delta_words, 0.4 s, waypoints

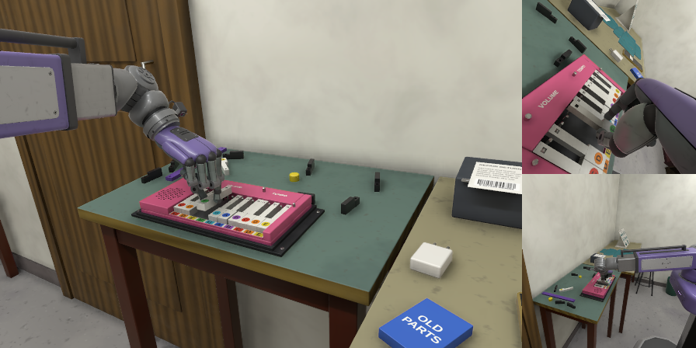R -115 301 668, 9 99 -10, 84 -13 -53, 0, tips 15 34 122, 16 65 122, 6 34 78, -8 30 71, -17 31 63. Base. Camera 1214, -3 37 93, 100 7 0

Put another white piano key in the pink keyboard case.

R right 2 down 8 near 1 ccw 1 close 1t501504499i500496499m500500500r500500498l500501502
